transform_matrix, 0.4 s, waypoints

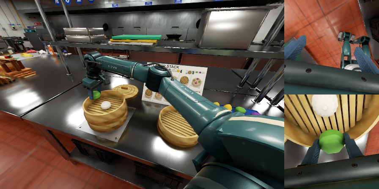R 640 -65 969, 20 17 -96, -65 76 0, 52. L 372 403 1208, 0 0 -100, 0 -100 0, 110. Base. Head -32 34. Camera 105 -47 1283, 70 -44 -56, -53 -85 0
right matrix: -0.733 -0.649 0.203 0.640 -0.626 0.761 0.172 -0.065 -0.266 -0.001 -0.964 0.969; gripper: 0.052
left matrix: 1.000 0.000 0.000 0.372 0.000 -1.000 0.001 0.403 0.000 -0.001 -1.000 1.208; gripper: 0.110
base: 0.000 0.000 0.000
head: -0.558 0.594

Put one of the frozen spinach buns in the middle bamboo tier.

right matrix: -0.730 -0.651 0.208 0.650 -0.626 0.759 0.179 -0.053 -0.274 0.001 -0.962 0.966; gripper: 0.043
left matrix: 1.000 0.000 0.000 0.372 0.000 -1.000 0.000 0.403 0.000 0.000 -1.000 1.208
